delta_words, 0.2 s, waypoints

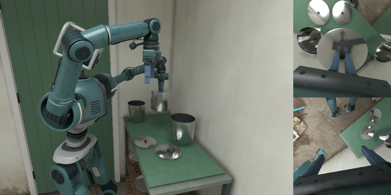R 17 151 776, 0 100 0, 18 0 98, 110. L 116 340 1341, 1 100 -1, -65 1 76, 16. Base. Camera 1536, 1 30 95, 100 -2 0

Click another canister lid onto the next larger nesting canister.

R left 1 near 1 tipaway 0 L left 1 up 3 near 1 tipaway 0 close 15 B499500569
